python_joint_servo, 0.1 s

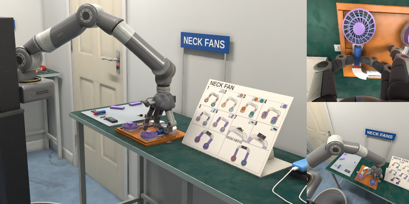R joints 64 53 -3 76 -13 60 -159, 330 -608 834, 0 0 -100, 26 97 0, 10, tips 0 -18 159, 30 95 176, 0 15 160, -30 95 176. Torso joints 740. Camera -985 -1645 1378, 75 62 -24, 64 -77 1
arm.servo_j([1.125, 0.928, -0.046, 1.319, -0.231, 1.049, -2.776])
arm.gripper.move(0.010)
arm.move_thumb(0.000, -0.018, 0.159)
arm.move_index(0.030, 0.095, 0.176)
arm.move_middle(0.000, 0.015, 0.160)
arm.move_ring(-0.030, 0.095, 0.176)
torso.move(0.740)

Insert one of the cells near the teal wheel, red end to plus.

arm.servo_j([1.126, 0.936, -0.045, 1.318, -0.229, 1.038, -2.772])
arm.gripper.move(0.000)
arm.move_thumb(0.000, -0.009, 0.153)
arm.move_middle(0.000, -0.001, 0.152)
arm.move_ring(-0.030, 0.095, 0.175)
